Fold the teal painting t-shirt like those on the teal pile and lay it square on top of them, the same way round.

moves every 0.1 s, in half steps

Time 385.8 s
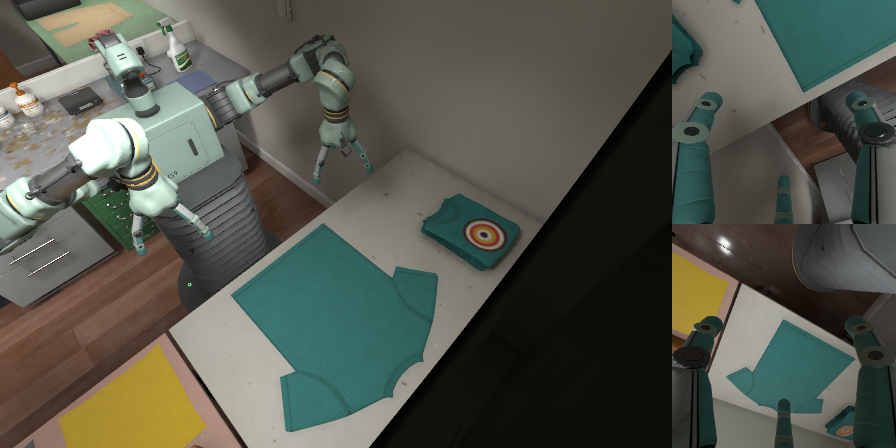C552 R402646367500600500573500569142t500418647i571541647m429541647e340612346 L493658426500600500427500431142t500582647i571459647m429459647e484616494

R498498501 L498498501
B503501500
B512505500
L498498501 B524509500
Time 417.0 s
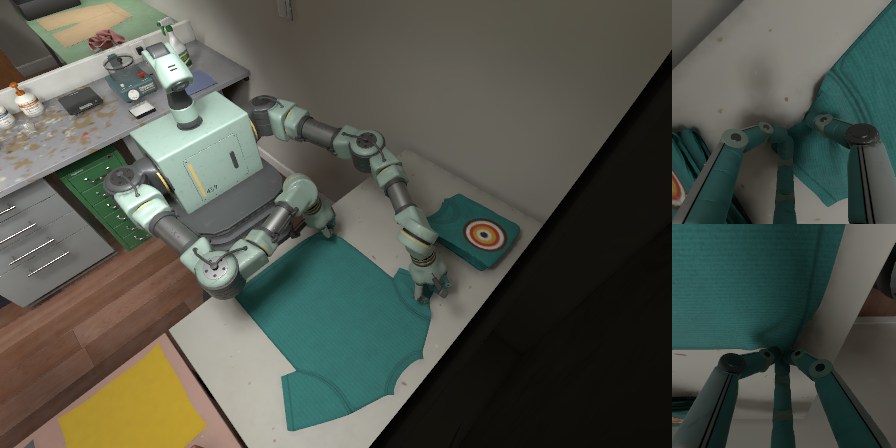C552 R482714416524595522475484595000t500488646i503503648m494501649e425665348 L555718361530595492432515428015t500535647i505502640m495502640e512652432

L491508496t500476489i463516475m537516475
L493500498t500502504i509483504m490483504
L491498498t500499506i509482502
L491498498t500498505i507484501m492484502
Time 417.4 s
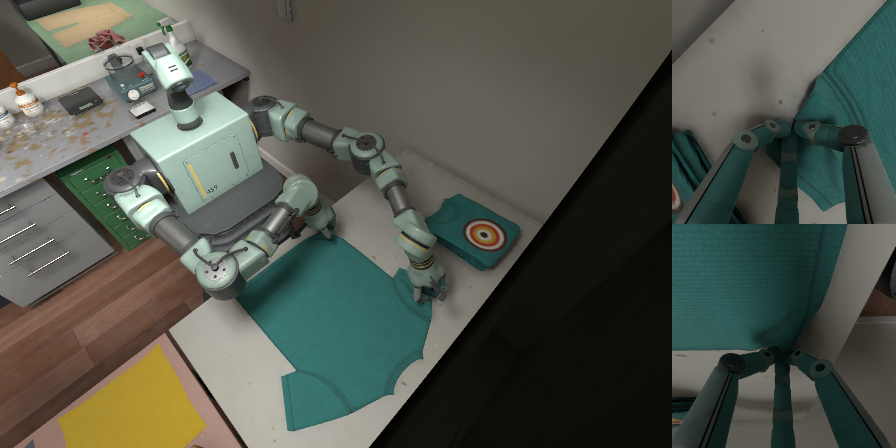C552 R482714415524595522475484595000t500488646i503503648m494501649e425665348 L554719360530595492432515428009t500521644i508499646m492500645e512653431

L491500498t500493502
Lt500496497i485508493m515507493
L494502500t500486491i470517481m529516481
L494502500t500478484i462522467m537522467
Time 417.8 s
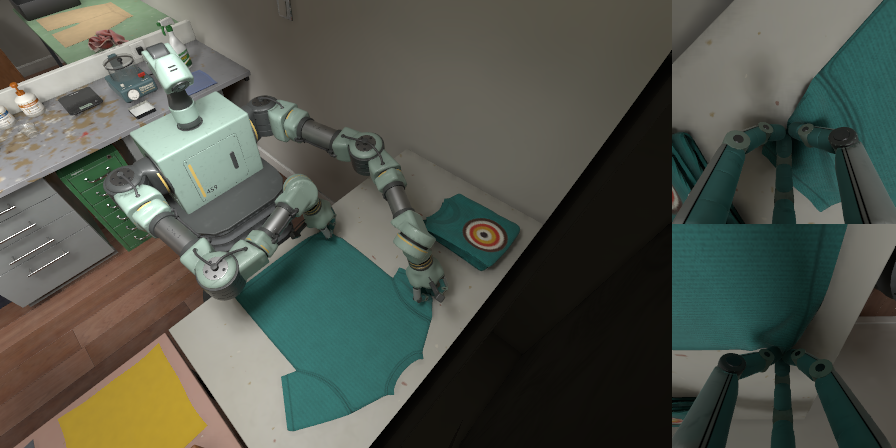C552 R482714415524595522475484595000t500488646i503503648m494501649e425665348 L553719360530595492432515428000t500513643i505500644m495500643e511653430

L493498498t500481487m533516470
L491496498t500482489i467514470
L491496498
L491498498
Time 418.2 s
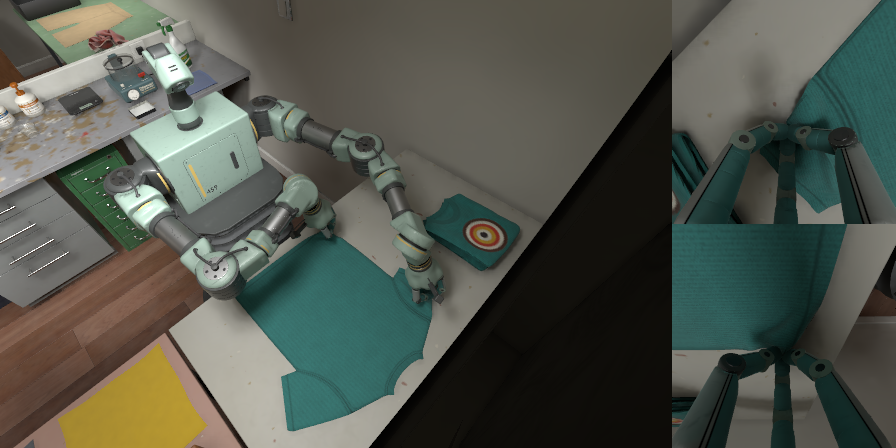C552 R482714415524595522475484595000t500488646i503503648m494501649e425665348 L552719359530595492432515428000t500511641i505502644m495502643e511653430

Li467514469
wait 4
L496496501
L496494501
L496490501
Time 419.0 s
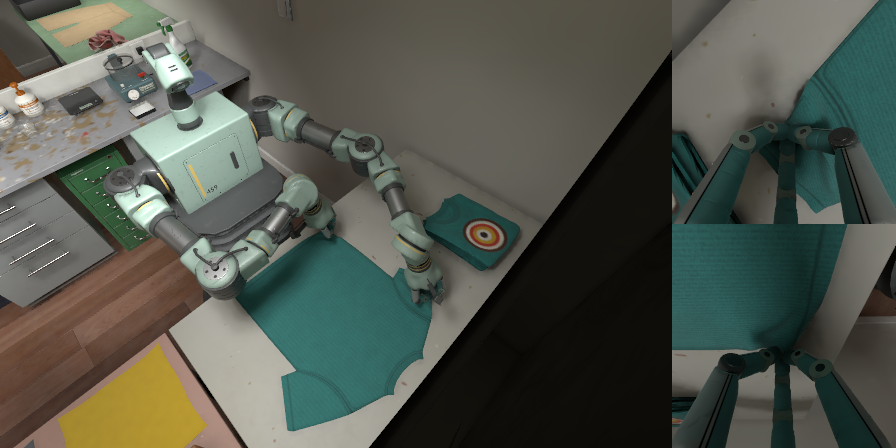C552 R482714415524595522475484595000t500488646i503503648m494501649e425665348 L552719359530595492432515428000t500511642i505502644m495502643e511653430

L496488501
L494484502
L494484502
L494480502m533514470
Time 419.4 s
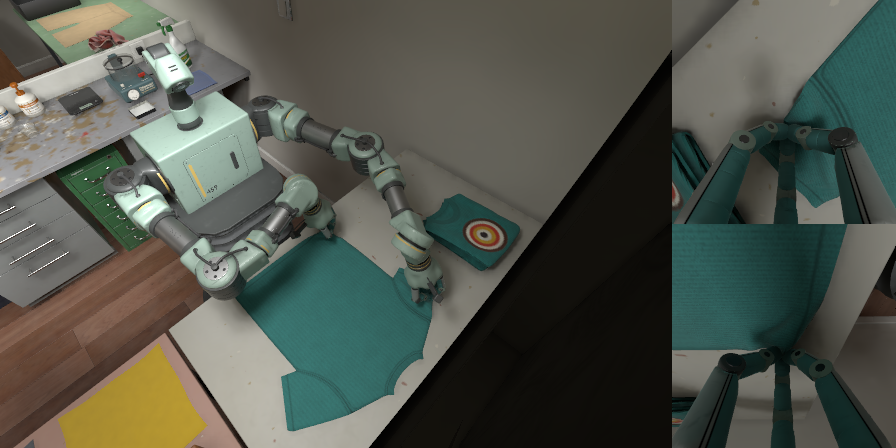C552 R482714415524595522475484595000t500488646i503503648m494501649e425665348 L551717359530595492432515428000t500511642i505502644m495502643e511652430

L496480499
L496480499t500505505i498496503m502496503
L496482499
L494484500t500503504i498496502m502496502
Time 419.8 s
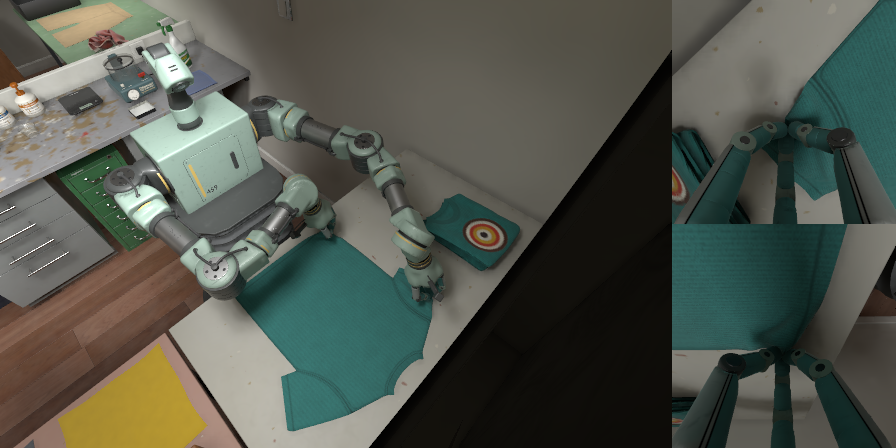C552 R482714415524595522475484595000t500488646i503503648m494501649e425665348 L551715358530595492432515428003t500515646i507499648m494499647e511650430

L494484500t500498502
Lt500496500m503500499
L496492501t500494500
Lt500494500
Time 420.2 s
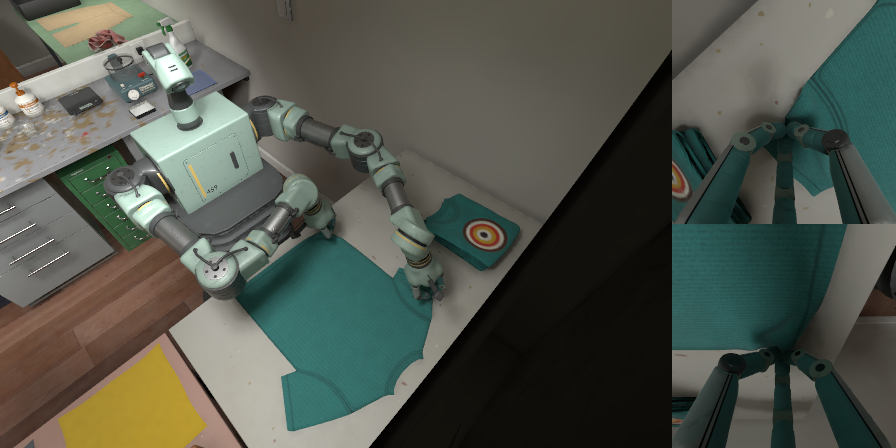C552 R482714415524595522475484595000t500488646i503503648m494501649e425665348 L551713358530595492432515428001t500511647i507498648m494498648e510649430

Lt500495500
L496496501t500494500
L494494502t500495498i492504496m508504496
L494488500t500495497
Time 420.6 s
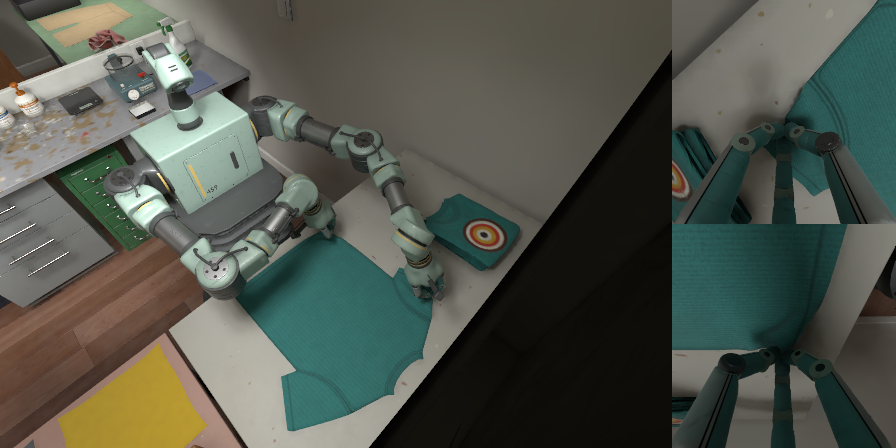C552 R482714415524595522475484595000t500488646i503503648m494501649e425665348 L551713358530595492432515428000t500508648i506497648m494497648e510649429

L492484500t500496497i494504496m506504496
L492480500i493504496m507504496
L492480500t500495498
L492480500
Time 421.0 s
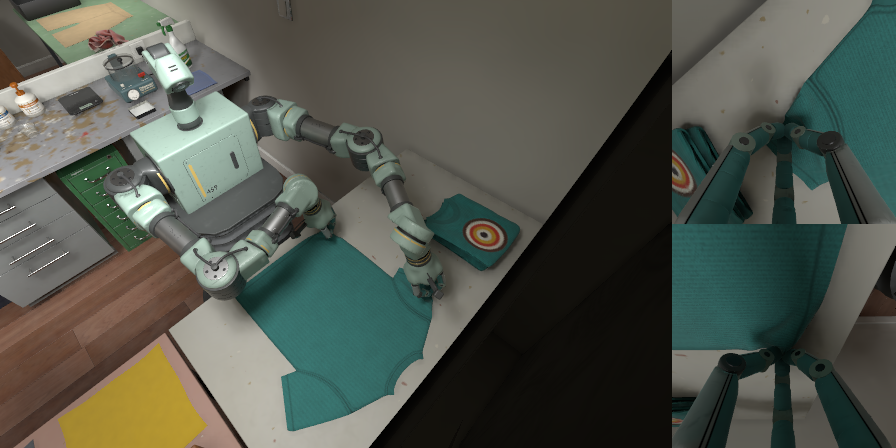C552 R482714415524595522475484595000t500488646i503503648m494501649e425665348 L550710358530595492432515428000t500508647i506497648m494497648e510647430

L491480498
L491484498m506504496
L494486500
Li494503496
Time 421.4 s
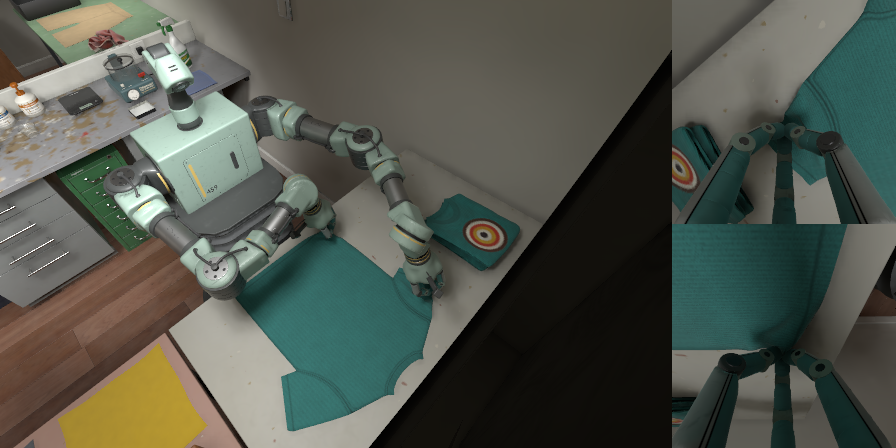C552 R482714415524595522475484595000t500488646i503503648m494501649e425665348 L550708357530595492432515428000t500508647i506497648m494497648e510646429

hold
hold
L495496505500494500500
L496498507500488500500t500502499i500500498m500500498
L495498512500480500500t500516500i514492500m486492500
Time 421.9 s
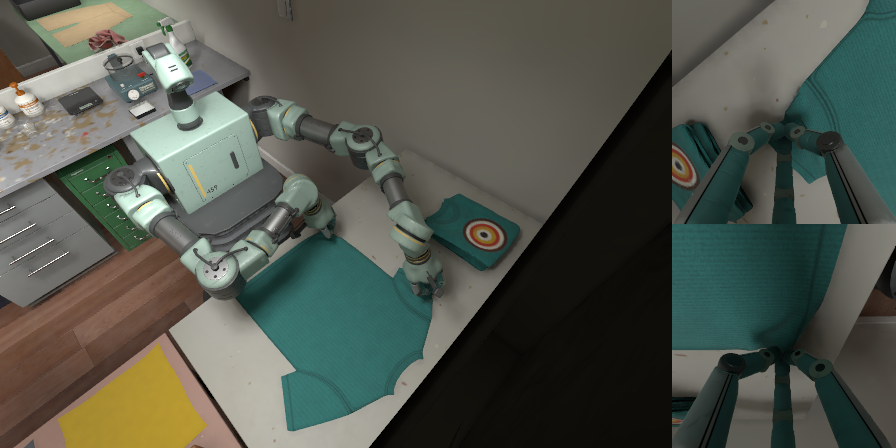C552 R482714415524595522475484595000t500488646i503503648m494501649e425665348 L549708358530595493434515426000t500508647i507497647m494497647e510646429

L495498512500476500500t500525500i525486500m474486500
L495496514500474500500t500525500i526485500m474485500
L495496514500472500500t500517499i517490499
L496498516500468500500t500508499i508495499m492495499
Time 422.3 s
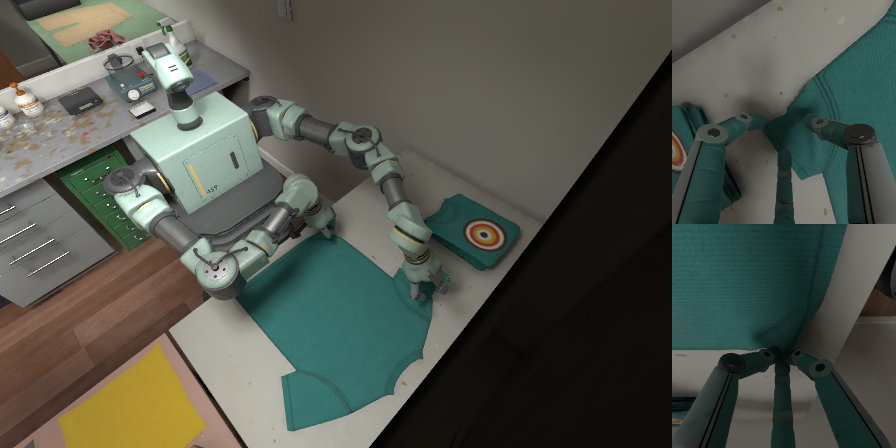C552 R482714415524595522475484595000t500488646i503503648m494501649e425665348 L549708360530595497446515418055t500535647i531483647m469483647e509645429

L494498518500466500500
L494498518500464500500i500499500m500499500
L495498520499464498500
L495498520499462498500
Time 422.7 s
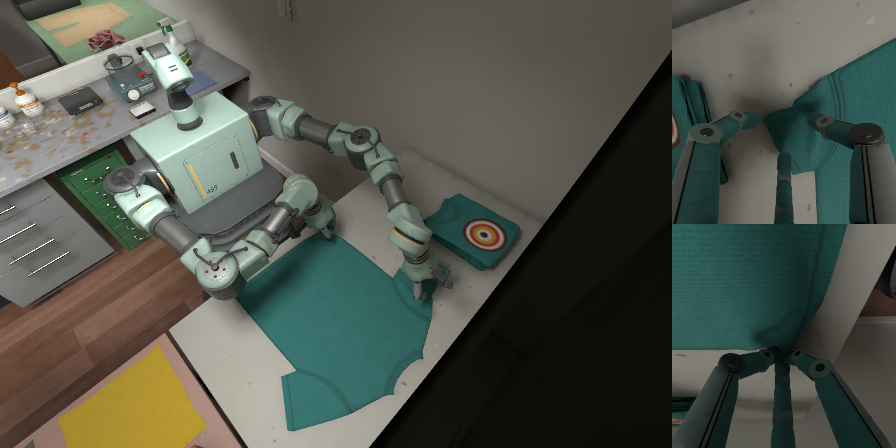C552 R482714415524595522475484595000t500488646i503503648m494501649e425665348 L549708363530595504464515408060t500538646i533481646m467481647e509645428

L495498520500460500500
L495498520500458500500
L493498520500458500500
L493500522502458499500
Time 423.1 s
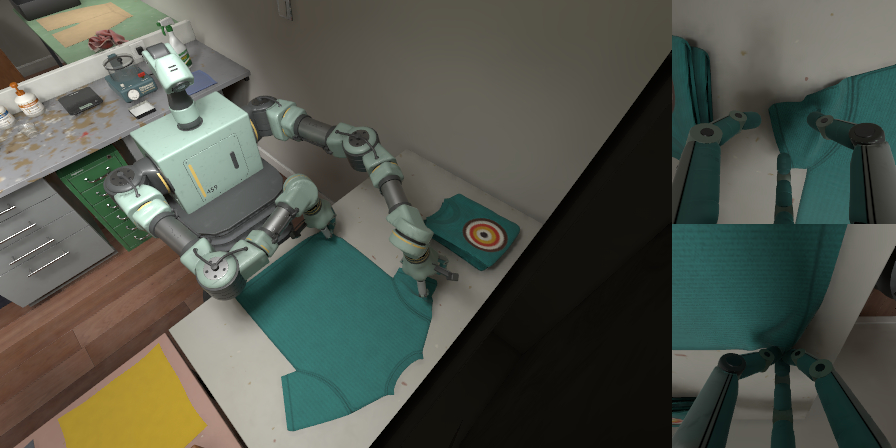C552 R482714415524595522475484595000t500488646i503503648m494501649e425665348 L549709366529595511487515402060t500538646i533481646m467481647e508645426

L495498522502458499500
L495498522500458500500
L495498520500458500500
L493498522500460500500
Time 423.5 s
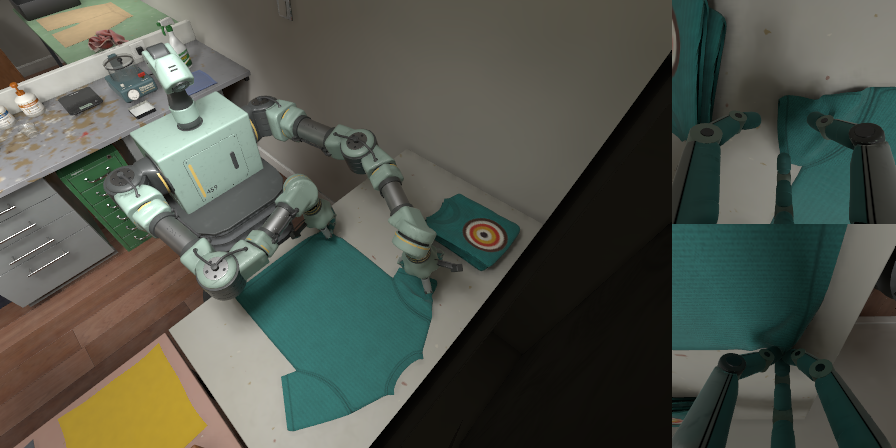C552 R482714415524595522475484595000t500488646i503503648m494501649e425665348 L548709370525595518512515402060t500538646i533481646m467481647e507646425

L493498522500460500500
L495498522500462500500
L497498519500464500500
L494498518500466500500
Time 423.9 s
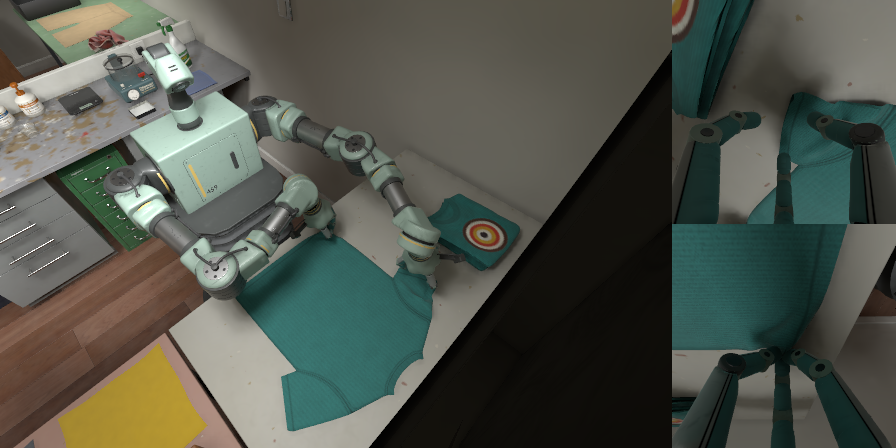C552 R482714415524595522475484595000t500488646i503503648m494501649e425665348 L548709373520595523534515407060t500538646i533481646m467481647e506646423

L494498516500470500500
L494498516500472500500
L496498516500474500500
L496498516500476500500
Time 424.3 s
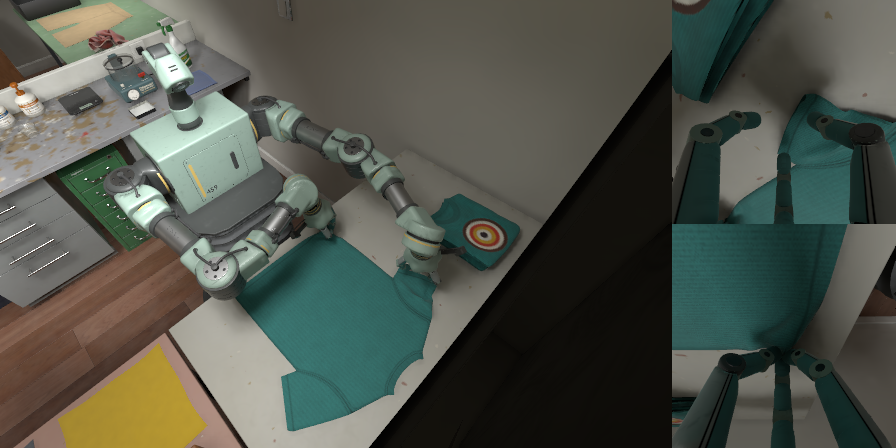C552 R482714415524595522475484595000t500488646i503503648m494501649e425665348 L548709375516595526549515414060t500538646i533481646m467481647e505647422

L495498514500480500500
L494498510502486499500
hold
hold
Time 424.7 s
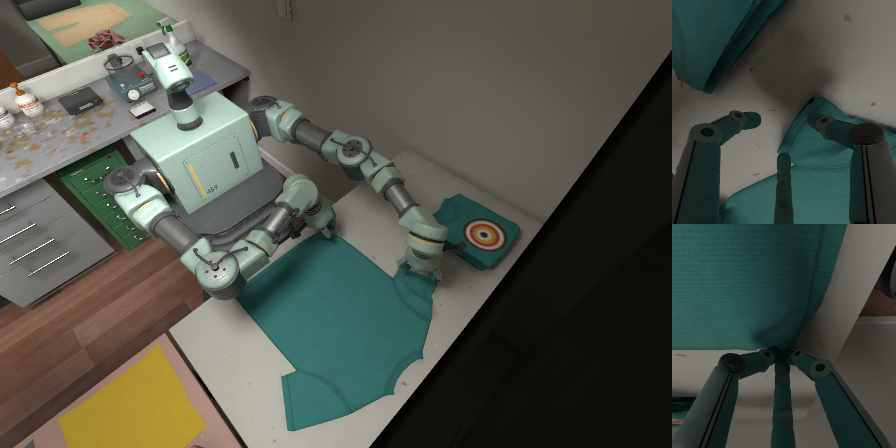C552 R482714415524595522475484595000t500488646i503503648m494501649e425665348 L548709377513595528557516420060t500538646i533481646m467481647e504648421

hold
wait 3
L493496506
hold
L494496508
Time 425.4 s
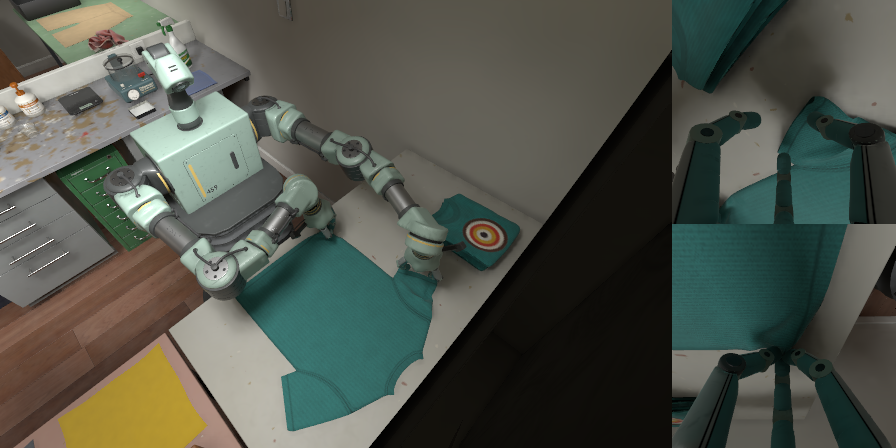C552 R482714415524595522475484595000t500488646i503503648m494501649e425665348 L548709377513595528557516420060t500538646i533481646m467481647e504648421

hold
hold
L495498503
hold
L495500503
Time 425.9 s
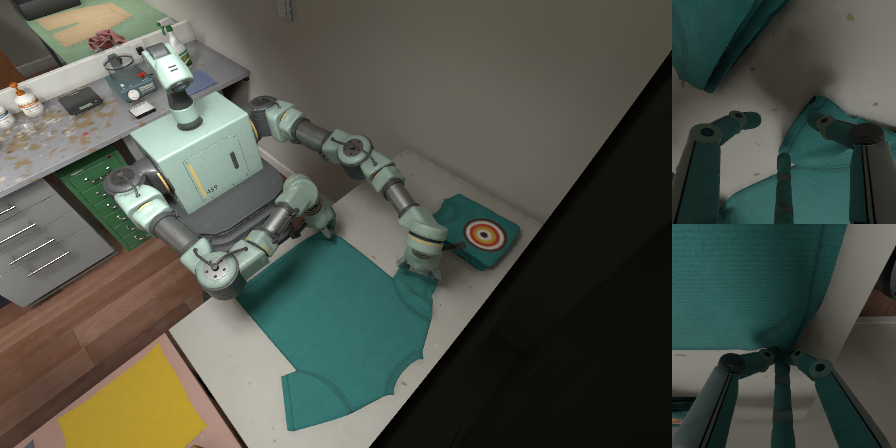C552 R482714415524595522475484595000t500488646i503503648m494501649e425665348 L548709377513595528557516420060t500538646i533481646m467481647e504648422

L495502503
L495508503
L495512503
L497516503
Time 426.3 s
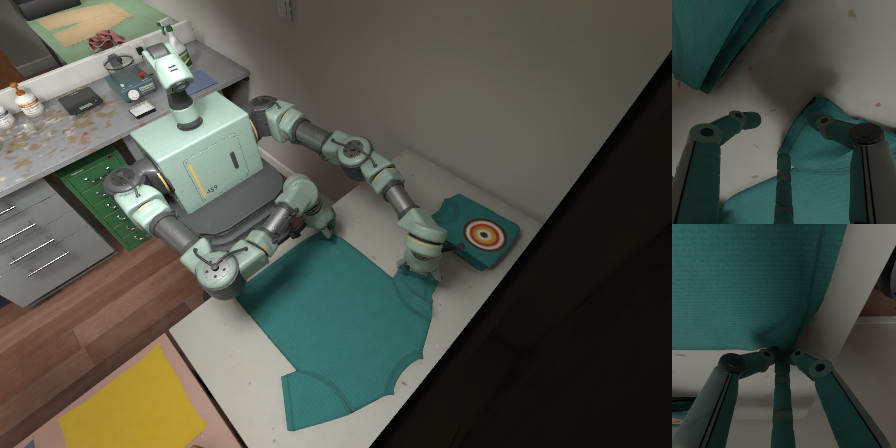C552 R482714415524595522475484595000t500488646i503503648m494501649e425665348 L548711377513595528557516420060t500538646i533481646m467481647e504649422

L497520503
L497522503
L495522503
L495520503
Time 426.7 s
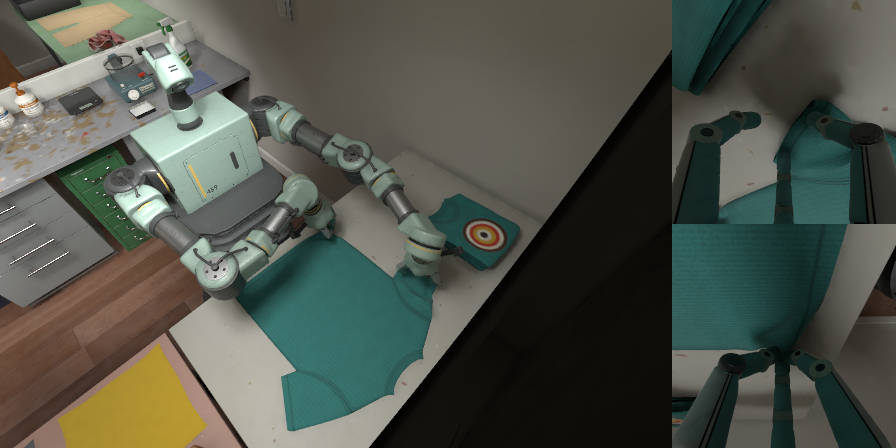C552 R482714415524595522475484595000t500488646i503503648m494501649e425665348 L548716377513595528557516420060t500538646i533481646m467481647e504651421

L494518502
L494512502
L494508502
Lt500493499i491505498m509506498
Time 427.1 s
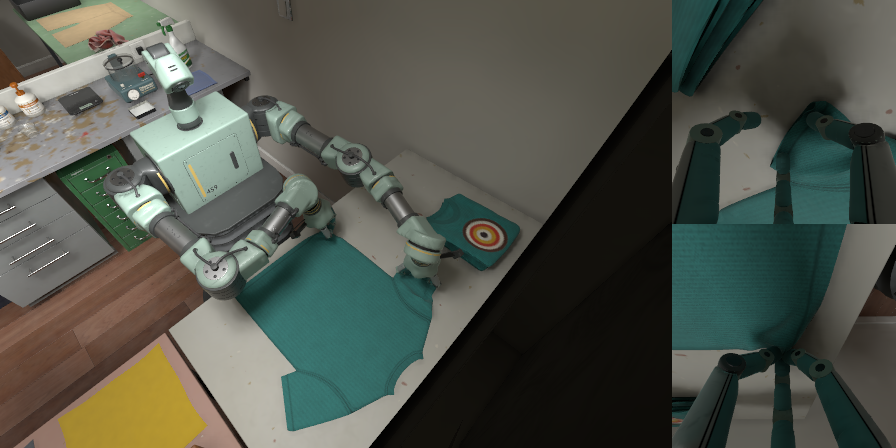C552 R482714416524595522475484595000t500488646i503503648m494501649e425665348 L548718377513595528558516420059t500537646i532481646m468480647e503653420

L495504503t500485496i481511493m519512493
L494504502t500475491i469518485m530519485
L494504502t500474489i470518483m530518483
Lt500509504i512493506m488493506
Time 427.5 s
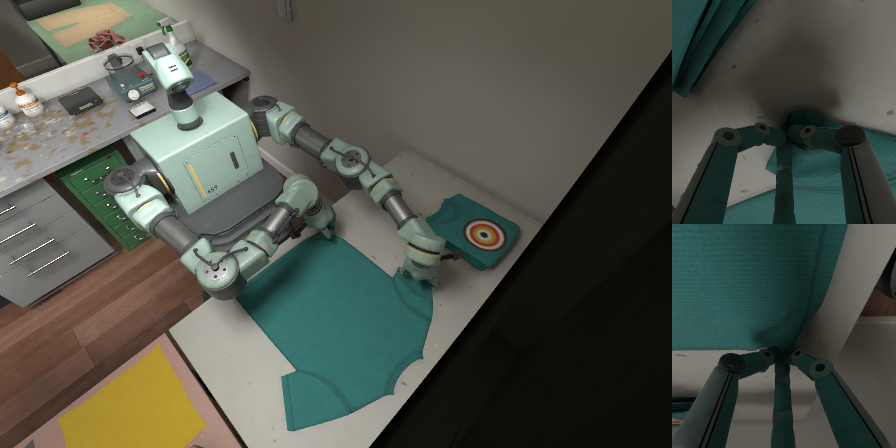C552 R482714415524595522475484595000t500488646i503503648m494501649e425665348 L548719376513595528557516420002t500513638i506497635m494498635e502654419

L492498502t500516508i520488511m481488511
Lt500518508i522487511m479486511
L492500502t500508504i507496504m493496504
Lt500518504i497502499m501501500
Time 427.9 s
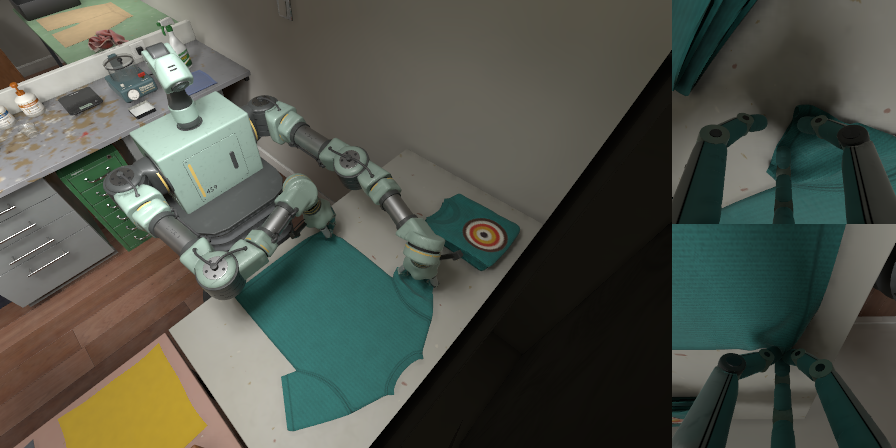C552 R482714416524595522475484595000t500488646i503503648m494501649e425665348 L548718376513595528558515420039t500525646i526485647m478486646e502654419

L492506502t500525503i479512491m517511492
L492508502t500491493i452527473m545526474
L492510502t500484491i454526472m545526472
L492510502t500478489i467519477m533519477
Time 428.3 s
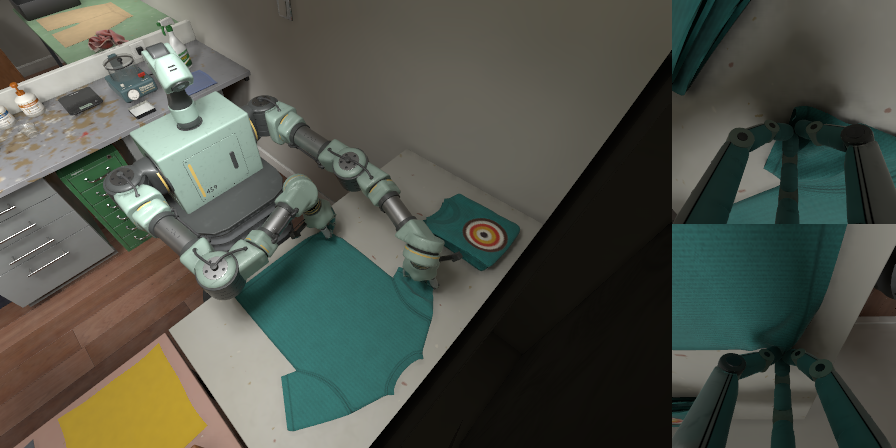C552 R482714415524595522475484595000t500488646i503503648m494501649e425665348 L548720375513595528557516420009t500519640i505508640m496508640e501655418

L492500502t500509506i510488507m490488508
Lt500506508i517481505m480478506
Lt500506508m477475505
Lt500506506i511489502m478479502
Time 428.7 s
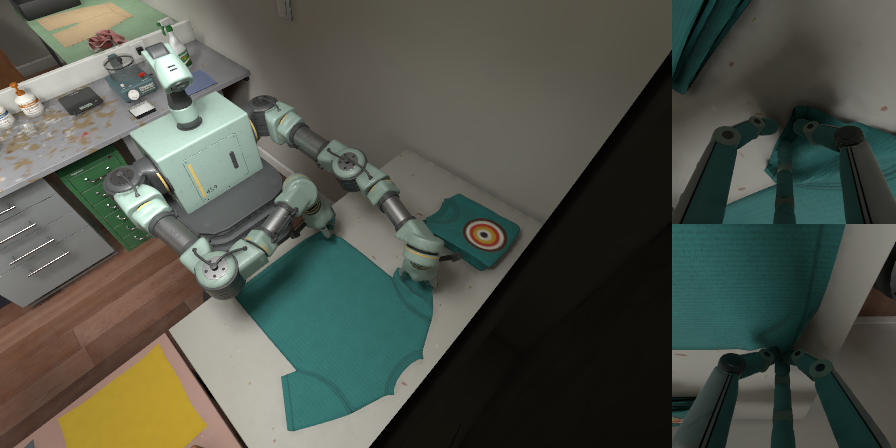C552 R482714416524595522475484595000t500488646i503503648m494501649e425665348 L547718375514595528558515420026t500521646i519491646m481489645e501655418

Lt500507505m484485501
L497500503500500500500m489490501
L495500505t500509503
Lt500510503m496499502
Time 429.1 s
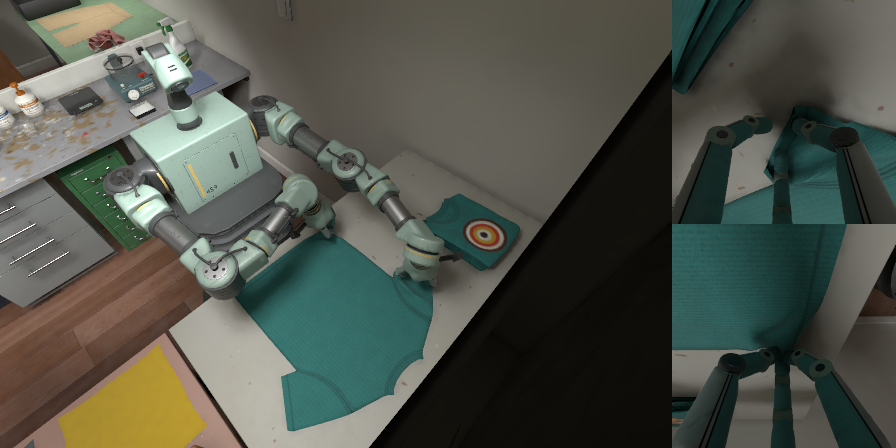C552 R482714415524595522475484595000t500488646i503503648m494501649e425665348 L547718375514595528558515420038t500521647i521488646m471479646e500655417

Lt500510502m499502502
L495502505t500510502m501503502
Lt500511502m502504502
L497498505t500509501m502504501
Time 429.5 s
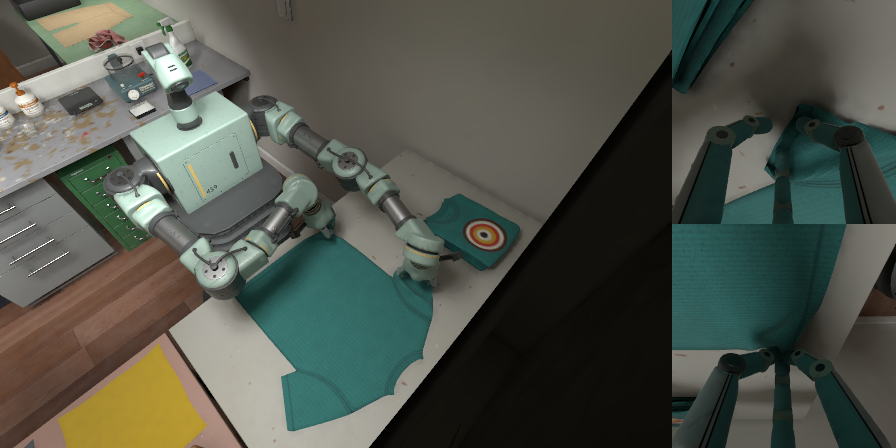C552 R482714415524595522475484595000t500488646i503503648m494501649e425665348 L547718375514595528558515420038t500525648i521488646m474483647e501654418

L497494505t500509501i501499500m501504501
L498488507m501504501
L496480507i502499500m501502500
L496472507t500503500
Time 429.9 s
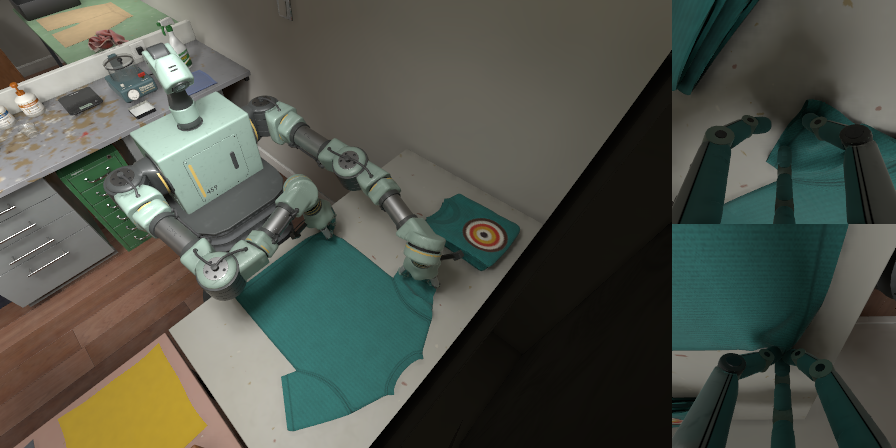C552 R482714415524595522475484595000t500488646i503503648m494501649e425665348 L548716375514595528558515420042t500533649i522487646m476487648e501654418

L496470507500502500500t500502499i505497500m498498499
L493476506500508500500t500507498i512493500m490494499
L493484506500514500500t500514498i518490500m483489499
L495488505500518500500t500516499i518490500m482489499
